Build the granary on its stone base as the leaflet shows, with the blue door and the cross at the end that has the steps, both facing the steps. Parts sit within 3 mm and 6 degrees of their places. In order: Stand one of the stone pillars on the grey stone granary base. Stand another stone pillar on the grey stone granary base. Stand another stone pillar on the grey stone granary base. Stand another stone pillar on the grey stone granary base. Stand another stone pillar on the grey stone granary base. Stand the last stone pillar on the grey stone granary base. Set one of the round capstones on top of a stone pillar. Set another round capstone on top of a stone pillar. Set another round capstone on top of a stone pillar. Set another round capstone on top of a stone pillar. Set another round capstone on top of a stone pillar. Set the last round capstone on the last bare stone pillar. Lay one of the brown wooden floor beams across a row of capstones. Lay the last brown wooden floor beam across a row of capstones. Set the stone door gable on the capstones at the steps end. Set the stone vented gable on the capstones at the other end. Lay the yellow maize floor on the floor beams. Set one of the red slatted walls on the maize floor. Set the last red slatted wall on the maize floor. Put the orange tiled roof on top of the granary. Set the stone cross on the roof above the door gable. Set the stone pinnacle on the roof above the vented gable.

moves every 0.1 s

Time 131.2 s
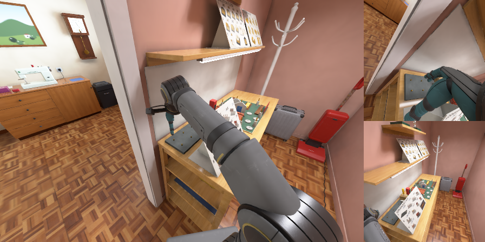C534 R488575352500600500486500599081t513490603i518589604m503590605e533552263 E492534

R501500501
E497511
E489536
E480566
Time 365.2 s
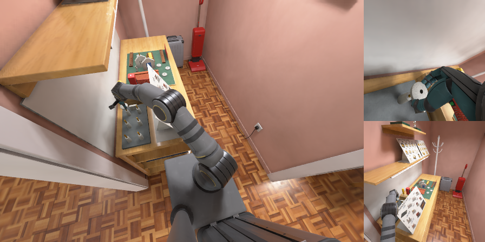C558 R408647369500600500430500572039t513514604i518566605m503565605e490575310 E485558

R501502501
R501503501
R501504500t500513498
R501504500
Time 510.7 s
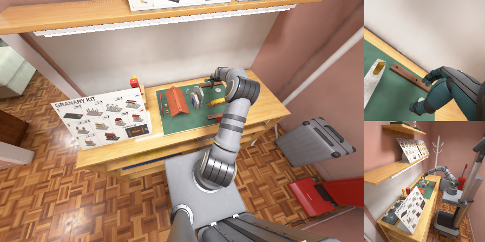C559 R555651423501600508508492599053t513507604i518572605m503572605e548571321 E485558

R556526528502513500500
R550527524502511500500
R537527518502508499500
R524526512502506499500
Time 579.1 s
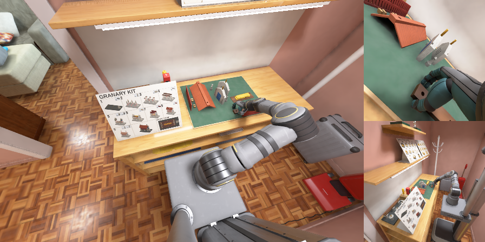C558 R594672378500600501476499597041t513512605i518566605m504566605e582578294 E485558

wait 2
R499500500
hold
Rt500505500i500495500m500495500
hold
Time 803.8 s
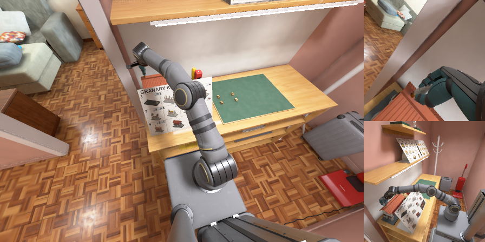C559 R441616408494600507466491594012t512526604i518551605m503549606e506575321 E485558

R500499499502500498500
R499499499503500496500
R499501499
R499502499
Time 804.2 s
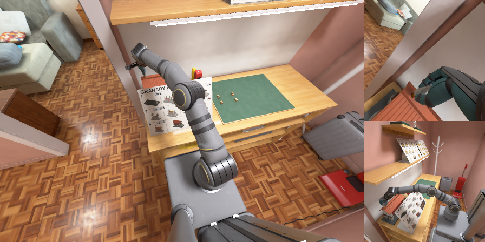C559 R441616408497599510466490593012t512526604i518551605m503549606e505574320 E485558

R500503500
R501503500
R501504500e503501502
R501504500e503501502
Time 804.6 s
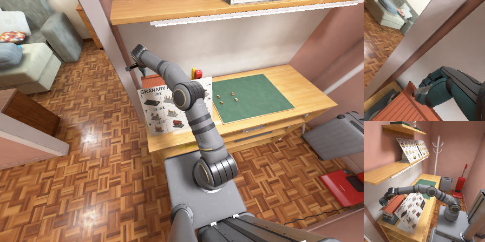C559 R441618408497599510465490593012t512526604i518551605m503549606e505574320 E485558

R501505500e502501502
R501505500e501501501
R501506500e501501501
R501506500
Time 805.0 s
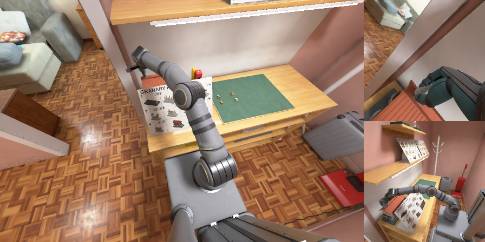C559 R441619408497599510465490593012t512526604i518551605m503549606e506575321 E485558

R501506500
R501506500
hold
hold
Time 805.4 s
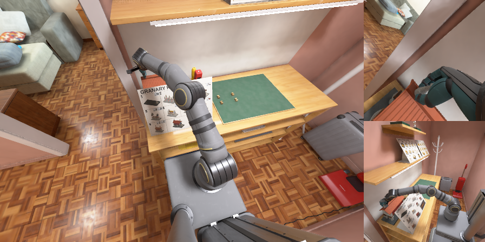C559 R441621408497599510466490593012t512526604i518552605m503549606e506575321 E485558

hold
Rt501505499i500496499
Rt500502500i500498500m500499500
Rt500499500i500501500m500501500
Rt500499500i500501500m500502500
Rt500498500i500502500m500502500
Rt500497500i500502500m500503500
Rt500494500i500505500m500507500
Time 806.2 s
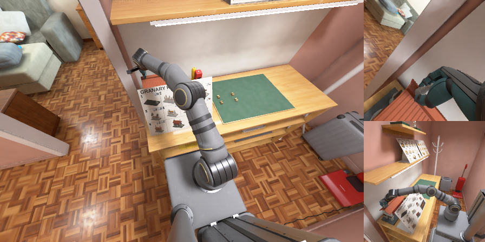C559 R441621408497599510466490593016t512524605i518554606m503552606e506575321 E485558

Rt500489500i500511500m500513500
Rt501485500i500515500m500517499
Rt501487500i500513500m500515499
Rt500492500
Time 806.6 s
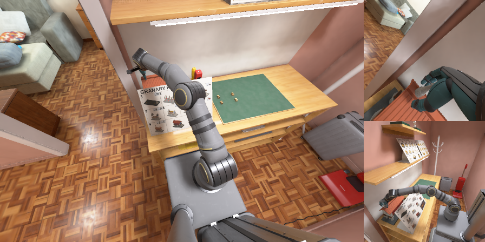C559 R441621408497599510466490593041t512512605i518566606m503566606e506575321 E485558

Rt500497500i500504500m500504500
hold
hold
R501498500
R501489500
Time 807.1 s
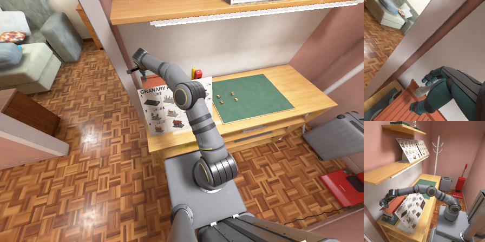C559 R441621408497599510466490593052t513507605i518572606m503572605e506575321 E485558

R503478500500501500500
R512469501501503500500
R524466500502505500500
R539469496502508501500
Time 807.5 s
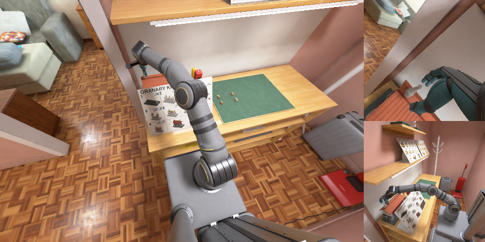C559 R444614408498599511468489594052t513507605i518572606m503572605e507572320 E485558

R550474490502511501500
R557477484501512502500
R560479480501513501500
R561480478500513501500
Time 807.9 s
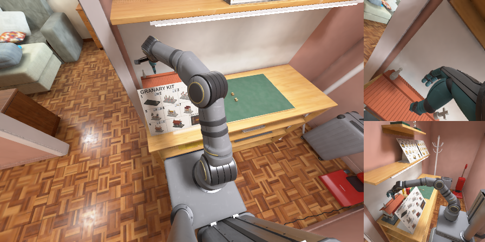C559 R462605404497599514481486597052t513507605i518572606m503572605e517559311 E485558

R561481478499513500500
R561482478499513500500
R561483479498513500500
R562485481498513500500
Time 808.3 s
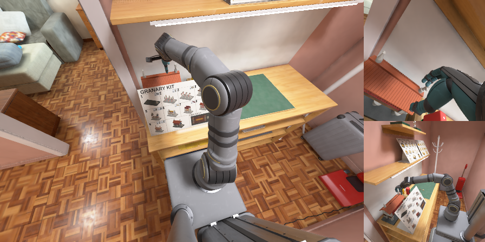C558 R481599397499599513495486599052t513507605i518572606m503572605e524550298 E485558

R562486483498512500500
R560488485498511499500
R556490487498510499500
R548492490498509500500
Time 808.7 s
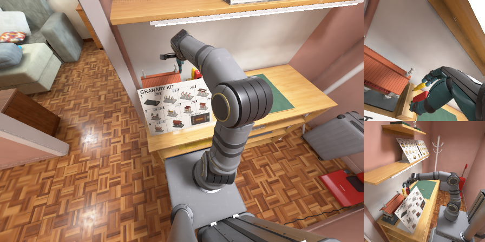C558 R500596392500599512507488599052t513507605i518572606m503572605e527545288 E485558

R538494493498507500500
R524496496
hold
hold
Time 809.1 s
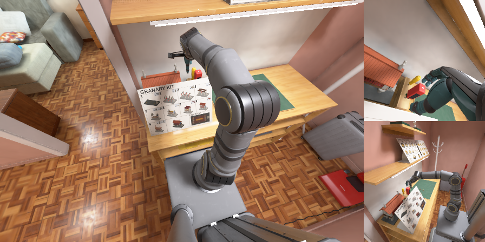C558 R507594390501599511512489599052t513507605i518572606m503572605e528544284 E485558

hold
hold
hold
hold
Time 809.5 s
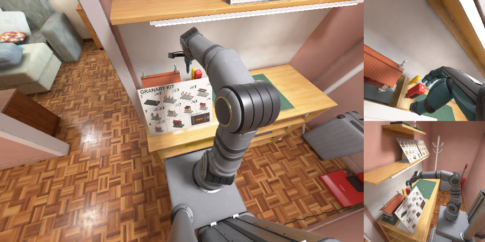C558 R508594390501599510512490599052t513507605i518572606m503572605e528544284 E485558

hold
hold
hold
hold
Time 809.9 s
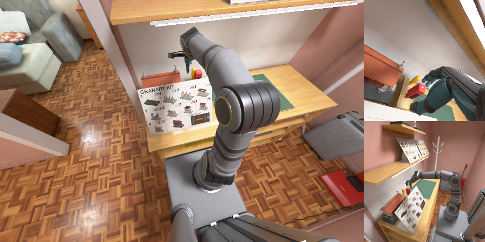C558 R508594390501599510512490599052t513507605i518572606m503572605e528544284 E485558

done
